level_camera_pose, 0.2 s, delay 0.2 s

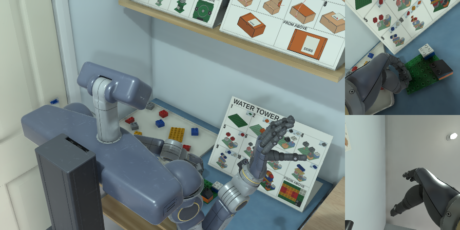R 317 699 881, 91 -42 -8, -40 -90 16, 96, tips 15 -12 123, 21 106 124, 4 106 125, -13 107 122, -28 104 102. L 88 1202 1266, 0 100 0, -65 0 -76, 25, tips 15 -26 124, 24 -66 125, 6 -66 125, -10 -43 56, -22 -42 51. Base. Camera 1229, 0 58 82, 100 -1 0
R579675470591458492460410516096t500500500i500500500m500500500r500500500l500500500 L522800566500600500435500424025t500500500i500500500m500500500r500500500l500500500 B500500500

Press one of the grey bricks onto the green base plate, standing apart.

L522803566500600500435500424010t504465486i497519494m499517493l501501501
